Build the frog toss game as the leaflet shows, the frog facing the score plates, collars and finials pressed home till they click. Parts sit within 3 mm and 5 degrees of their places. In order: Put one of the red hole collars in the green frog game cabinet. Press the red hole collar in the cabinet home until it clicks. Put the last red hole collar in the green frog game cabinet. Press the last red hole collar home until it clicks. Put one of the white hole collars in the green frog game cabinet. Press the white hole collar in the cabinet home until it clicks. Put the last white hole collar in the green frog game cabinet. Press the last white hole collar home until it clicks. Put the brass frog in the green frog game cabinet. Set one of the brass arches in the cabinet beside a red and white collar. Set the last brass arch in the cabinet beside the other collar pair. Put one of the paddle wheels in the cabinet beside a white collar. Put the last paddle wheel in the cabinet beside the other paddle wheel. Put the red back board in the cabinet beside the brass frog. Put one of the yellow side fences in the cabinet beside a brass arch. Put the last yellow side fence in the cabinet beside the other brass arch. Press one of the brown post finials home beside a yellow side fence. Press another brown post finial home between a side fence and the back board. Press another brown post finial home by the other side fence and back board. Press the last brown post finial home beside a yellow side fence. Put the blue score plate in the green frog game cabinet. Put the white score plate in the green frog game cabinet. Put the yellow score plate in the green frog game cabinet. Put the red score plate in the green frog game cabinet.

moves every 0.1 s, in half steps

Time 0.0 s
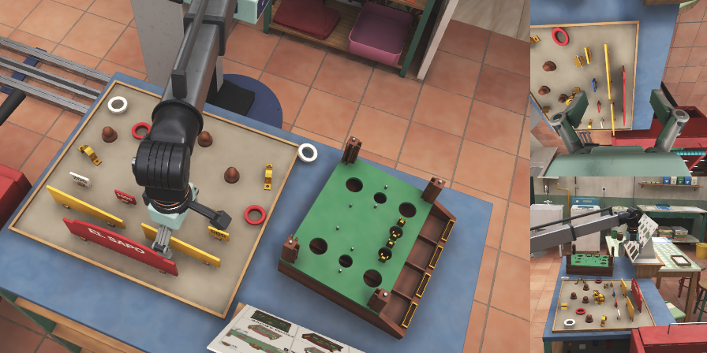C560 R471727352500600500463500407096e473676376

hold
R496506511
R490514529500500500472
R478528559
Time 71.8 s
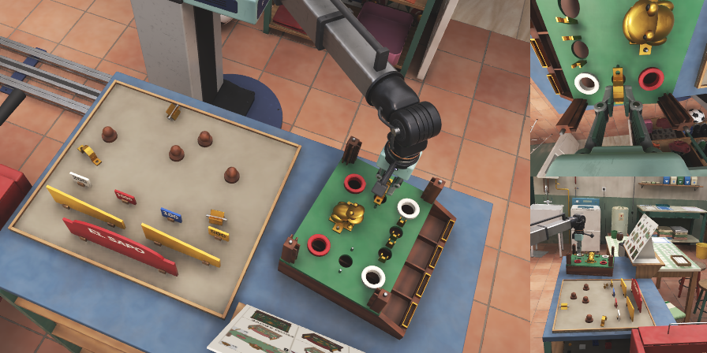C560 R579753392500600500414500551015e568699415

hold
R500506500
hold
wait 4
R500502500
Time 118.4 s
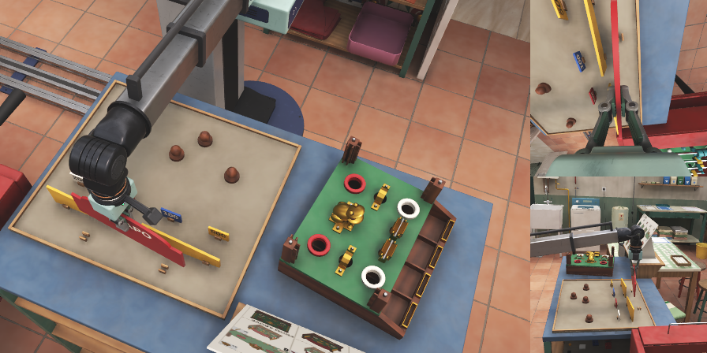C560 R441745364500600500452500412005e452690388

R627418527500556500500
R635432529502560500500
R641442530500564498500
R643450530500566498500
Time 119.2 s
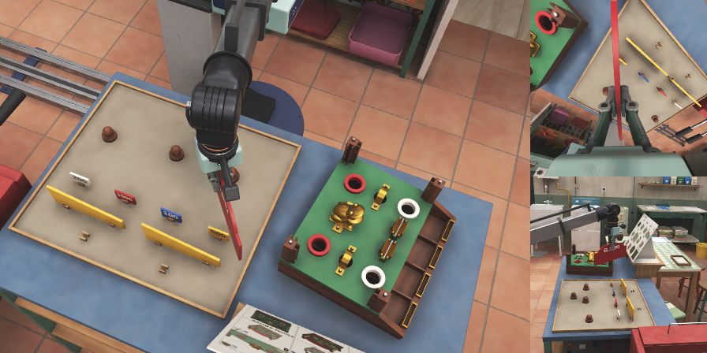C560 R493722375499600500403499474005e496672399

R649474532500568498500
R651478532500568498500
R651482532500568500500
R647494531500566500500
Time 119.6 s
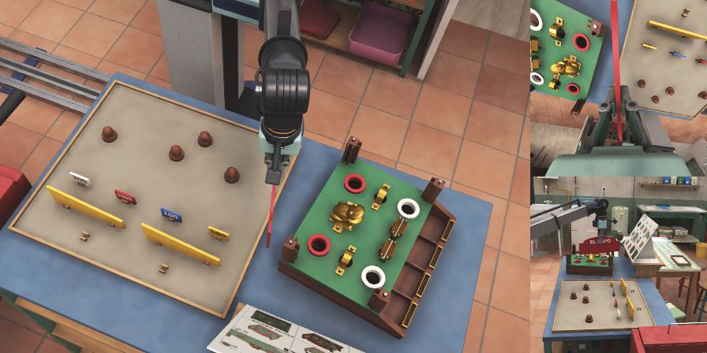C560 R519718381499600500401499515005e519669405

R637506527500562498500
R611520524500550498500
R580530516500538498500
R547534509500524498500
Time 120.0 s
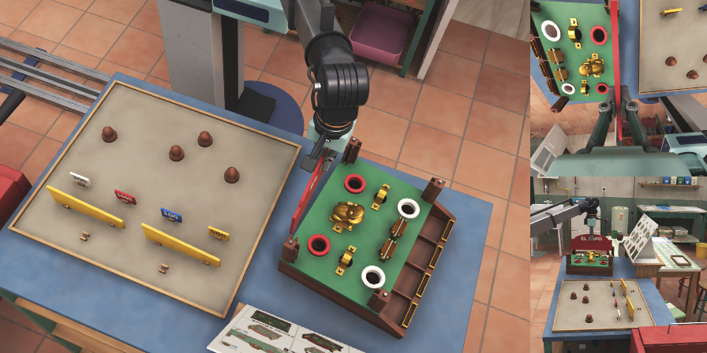C560 R540720386499600500411499546005e537671409

R525534505
R510528502500504500500
R504520501
hold
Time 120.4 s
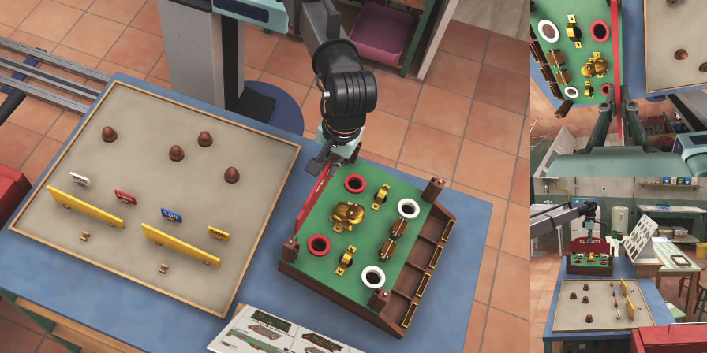C560 R543725387500600500414500551005e540676410

R500504500
hold
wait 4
R500502500
R500506500
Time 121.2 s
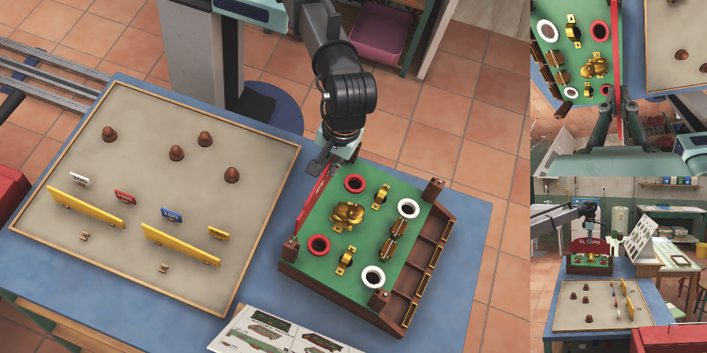C560 R543726387500600500414500551005e540676410

R500512500
R500514500
R500514500
R500512500
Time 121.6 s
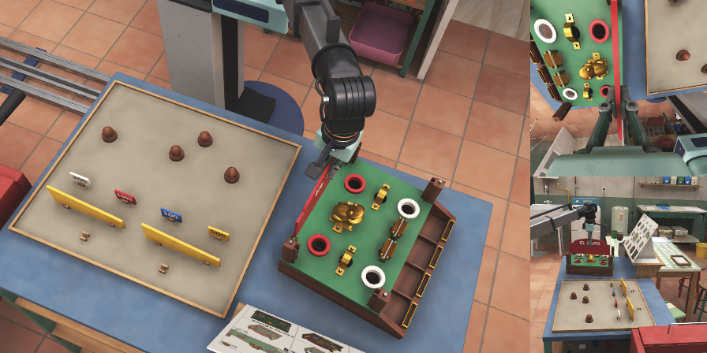C560 R543728387500600500414500551005e540678410

R500512500
R500512500
R500510500
hold
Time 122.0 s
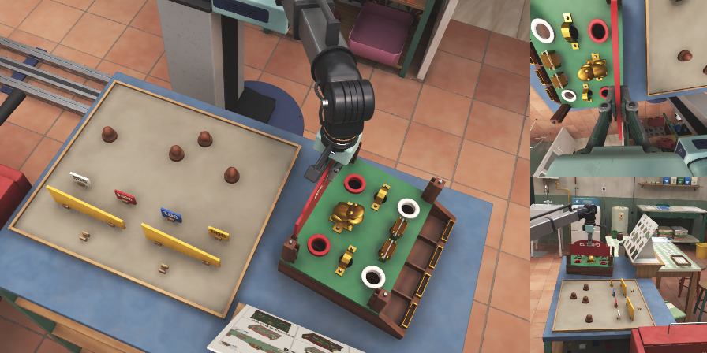C560 R543730387500600500414500551005e540680410

hold
hold
R500510500
R500522500
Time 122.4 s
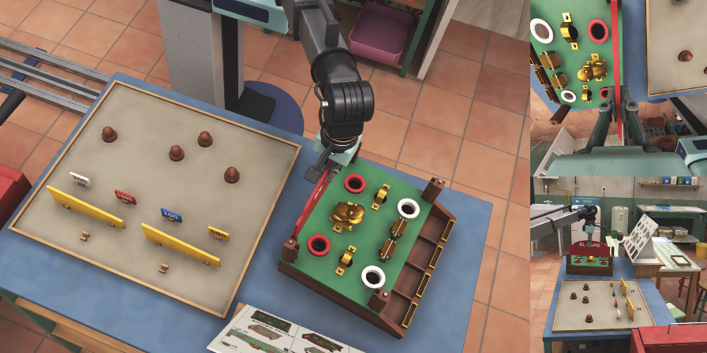C560 R543731387500600500414500551005e540681410

R500538500
R500546500
R500550500
R500548500
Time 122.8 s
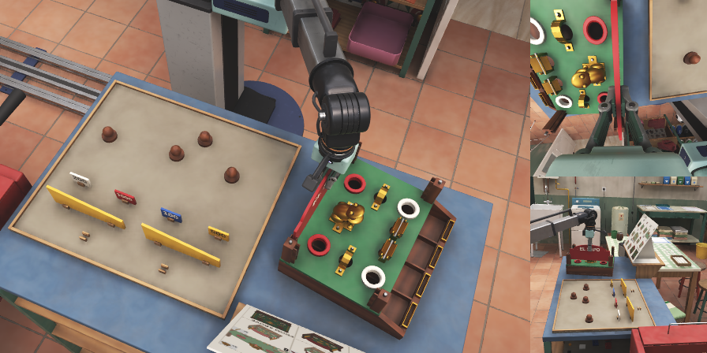C560 R543740387500600500414500551005e540687410

R500544500
R500538500
R500528500
R500522500
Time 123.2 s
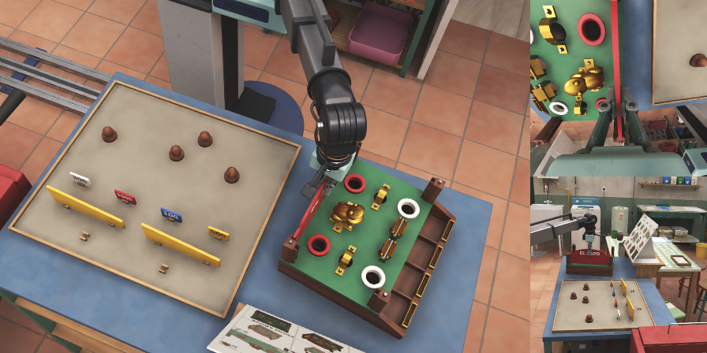C560 R543746387500600500414500551005e540694411

R500516500
R502510500
hold
R500502500
hold
R500502500
hold
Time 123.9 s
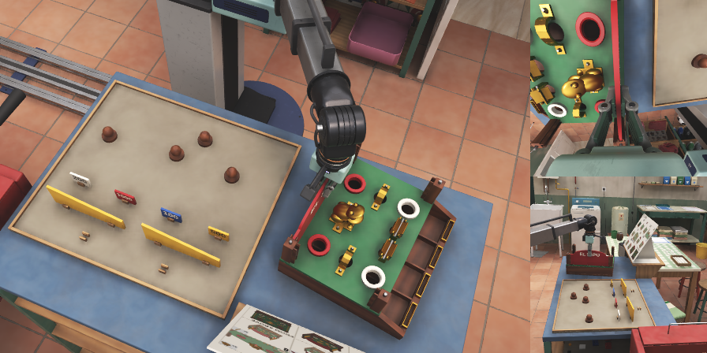C560 R543748387500600500414500551005e540695411

R500504500500500500514
hold
hold
hold
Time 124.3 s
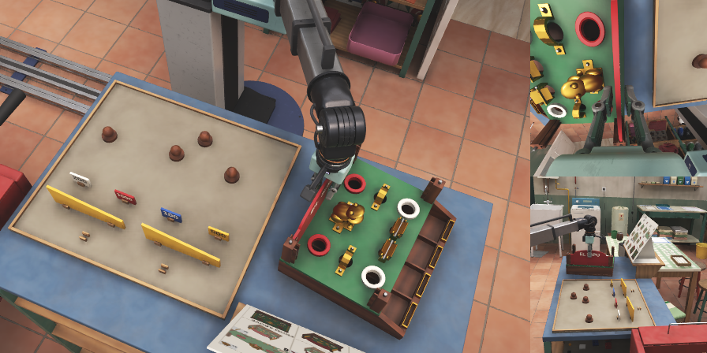C560 R543749387500600500414500551020e540696411

R500496500
R500478500
R498454500
R490420498500494500500
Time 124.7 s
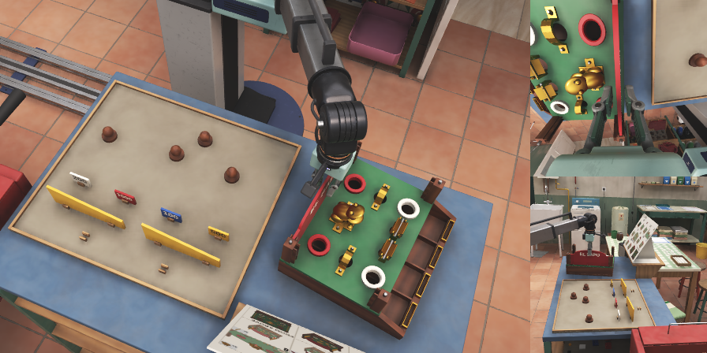C560 R543743387500600500414500551020e540693411

R475400495500484500508
R434412485500460500500
R391444476500438500500
R361484470500422500500
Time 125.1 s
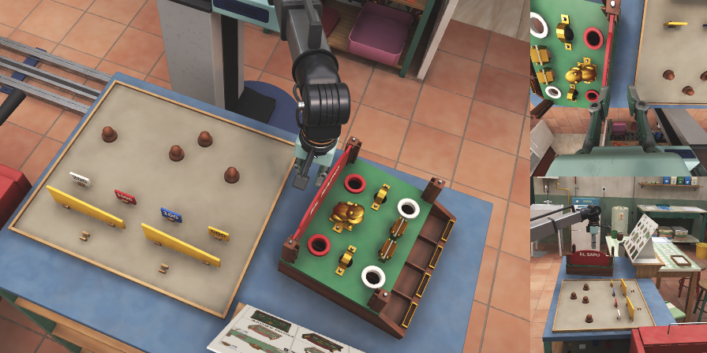C560 R533730384500600500405500532028e531680408

R351508468500414500500
R351524468500412500500
R352534466500414500500
R354542467500414500500
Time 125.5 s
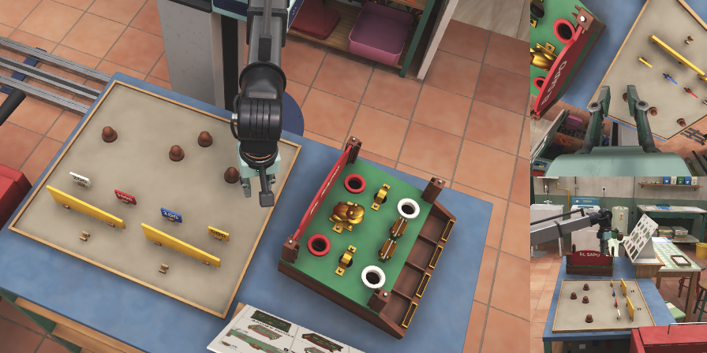C560 R504734377501600500403501474028e508682403

R355544469500414502500
R357548470500416502500
R359552470500418502500
R365556469500420502500
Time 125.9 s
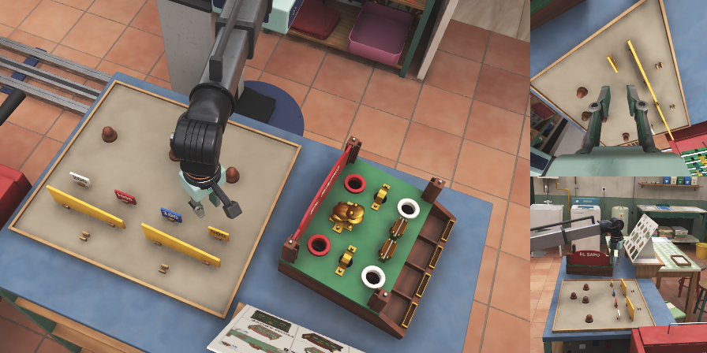C560 R479743372501600500428500430028e486689396

R375560473500426502500
R400556478500440502500
R425550485500456500500
R453542491500472500500
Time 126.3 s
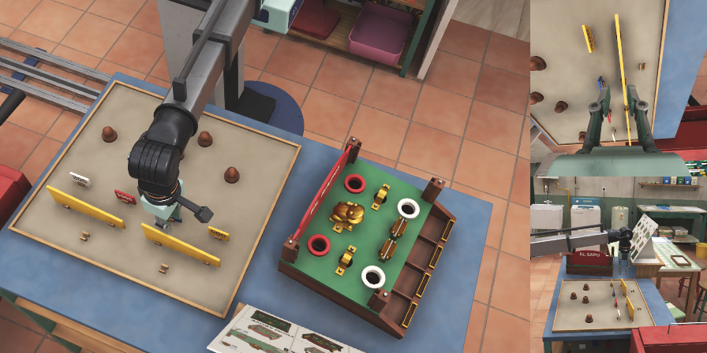C560 R462753368500600500457501410028e469698392

R473534495500482500500
R484528497
R492520498500496502500
hold
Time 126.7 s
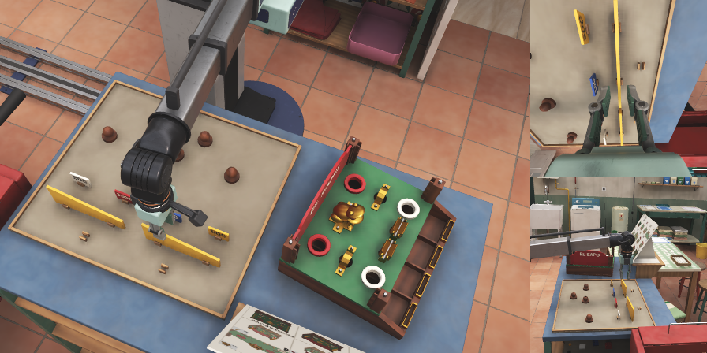C560 R459757367500600500462500407028e466703391

hold
hold
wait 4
R513512494
R525526489
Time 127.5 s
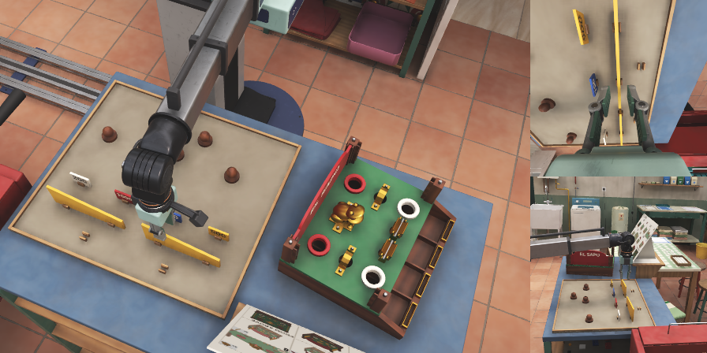C560 R459758367500600500462500407028e466704391

R531540486
R529548487
R520554492
R511554496
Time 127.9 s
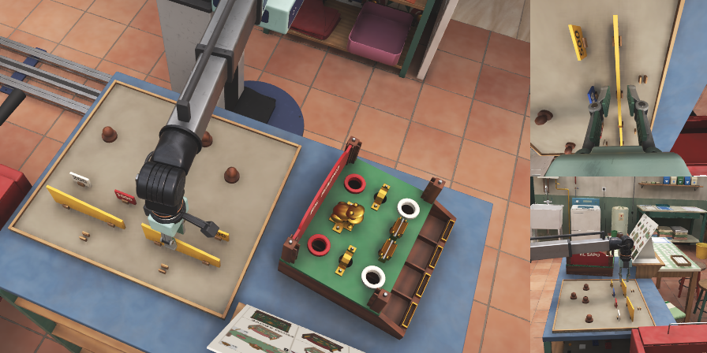C560 R464766365500600500462500407028e471711389

R504550499
R500542500
R500530500
R500522500
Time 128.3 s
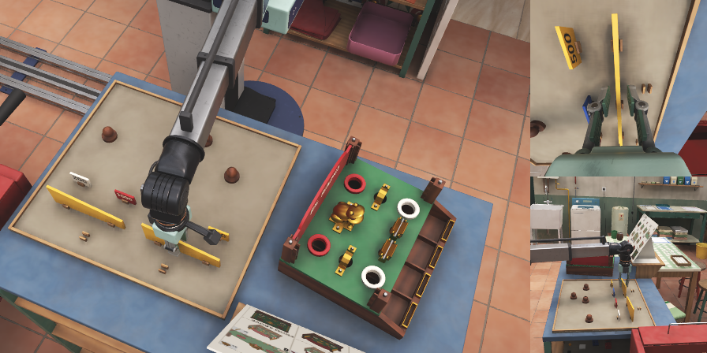C560 R465774365500600500462500407028e471717389

R500512500
R500506500
hold
R500500500500500500472
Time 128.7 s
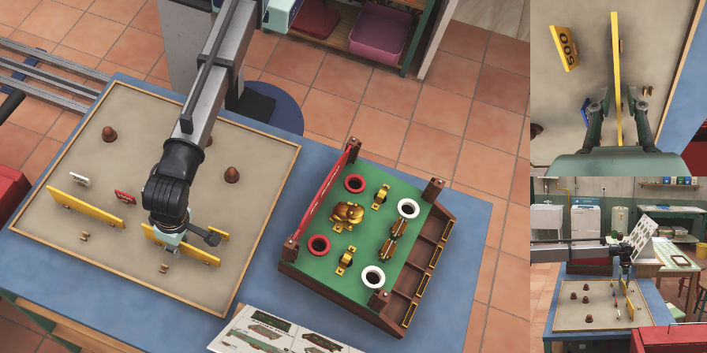C560 R465775365500600500462500407028e471719389

hold
hold
hold
hold
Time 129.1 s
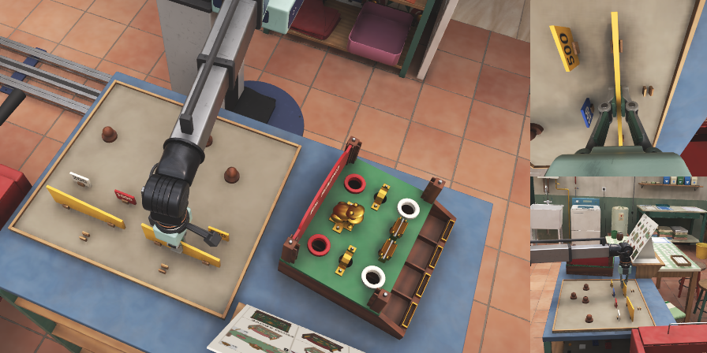C560 R465775365500600500462500407005e471719389

hold
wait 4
R500478500
R502452500
R509414498
